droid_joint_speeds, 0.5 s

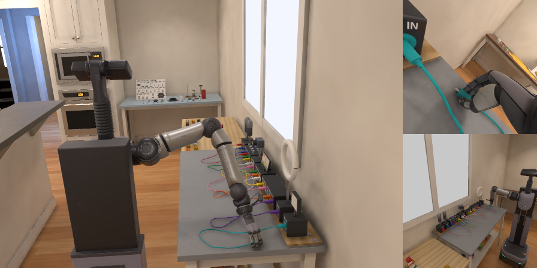R joints 144 65 -91 103 127 -1 -36, -137 -574 814, 2 -19 -98, -99 -12 0, 13, tips 13 26 104, 17 51 105, 3 52 105, -10 53 102. Torso joints 760. Base. Camera -1190 -333 1582, 96 -4 -29, -5 -100 -4

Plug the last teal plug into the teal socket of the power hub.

[0.18, -0.08, -0.15, 0.05, -0.05, 0.05, -0.03, 1.00, 0.004, 0.041, -0.015, 0.000, -0.020, -0.007, 0.000, -0.010, -0.004, 0.000, -0.015, 0.000, 0.000, 0.000, 0.000, 0.000]
